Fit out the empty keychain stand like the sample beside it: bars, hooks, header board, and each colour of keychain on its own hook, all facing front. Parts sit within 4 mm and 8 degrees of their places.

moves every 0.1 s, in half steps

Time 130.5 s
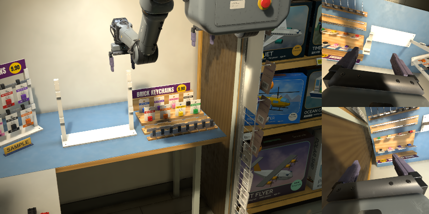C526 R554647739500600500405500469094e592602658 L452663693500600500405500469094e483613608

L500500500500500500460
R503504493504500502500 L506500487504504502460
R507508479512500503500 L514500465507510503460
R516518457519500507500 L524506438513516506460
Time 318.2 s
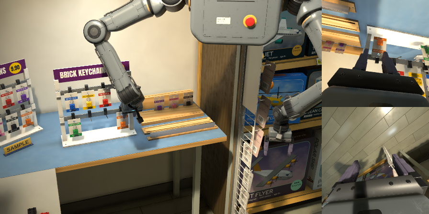C526 R632744623500600500401500516094e659626564 L461714668479575563405500468041e434602638

L595528532497500500500
L593530534496500498500e536562499
L588530543
L578530557497500500500
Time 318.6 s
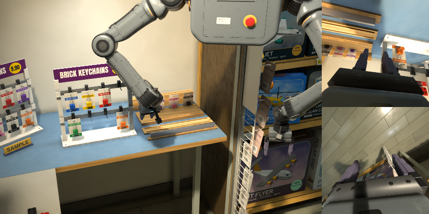C526 R632744623500600500401500516094e659626564 L479720675479576561405500468041e442616637

L563530570496500498500
L547530585
L526528594497500500500
L516526597e513514542
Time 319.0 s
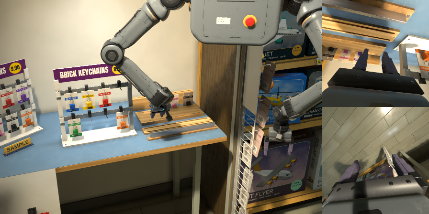C526 R632744623500600500401500516094e659626564 L492727695480578560405500468041e449624641

L511524598496500498500
L513524599
L513526599
L513526597
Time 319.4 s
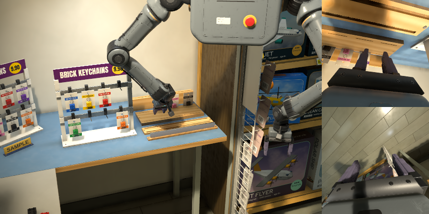C526 R632744623500600500401500516094e659626564 L495733717480579559405500468041e454628650

L512524592496500498500e533522538
L510522586e534520540
L508516569
L507512544
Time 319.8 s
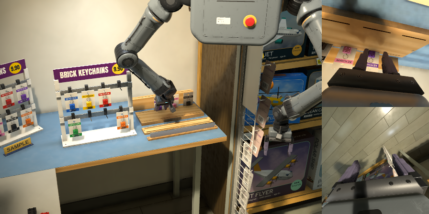C526 R632744623500600500401500516094e659626564 L497738736481580557405500468041e461633657

L504506519
hold
L500500500
hold
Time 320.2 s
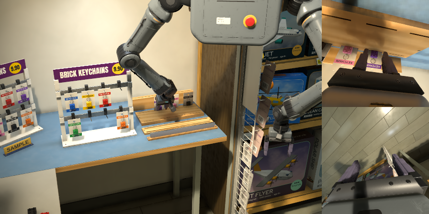C526 R632744623500600500401500516094e659626564 L498739738481580557405500468041e463634659

L500502503
L496510515
L493520527
L492522530500502500500
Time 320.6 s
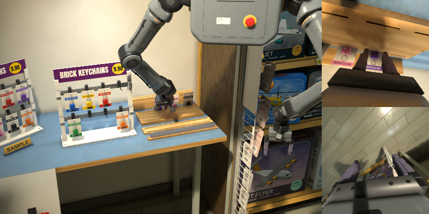C526 R632744623500600500401500516094e659626564 L497741741481580557405500468041e465635660

L492518523
L494510512
L498502504
hold
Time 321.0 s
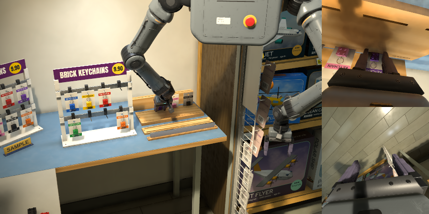C526 R632744623500600500401500516094e659626564 L496744745481580557405500469041e468636662

hold
L500500500500500500477
hold
hold
hold
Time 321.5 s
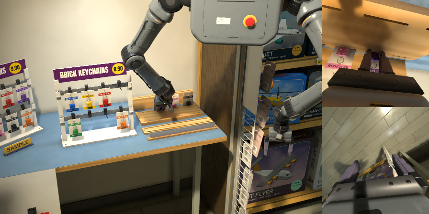C526 R632744623500600500401500516094e659626564 L496743745481580557405500469023e468636662

hold
hold
hold
L500500500500500500494
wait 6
L500480500
L499460496
